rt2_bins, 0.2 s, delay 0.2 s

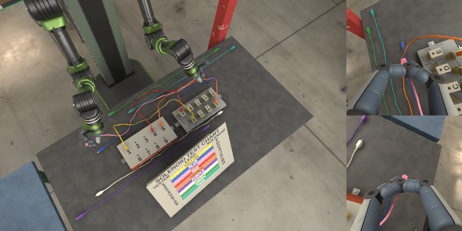R 584 -398 956, 4 -57 -82, -89 -39 23, 0, tips 0 -13 146, 12 -21 98, -12 7 142. L 599 270 955, 4 57 -82, 90 -39 -22, 0, tips 0 14 146, 12 22 98, -12 -6 142. Base. Camera 1035 -244 1979, -30 23 -93, 58 81 1

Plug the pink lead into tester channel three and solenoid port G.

0 142 157 143 156 127 131 255 128 128 128 128 128 128 128 128 128 148 113 144 101 126 123 254 128 128 128 128 128 128 128 128 128 128 128 128
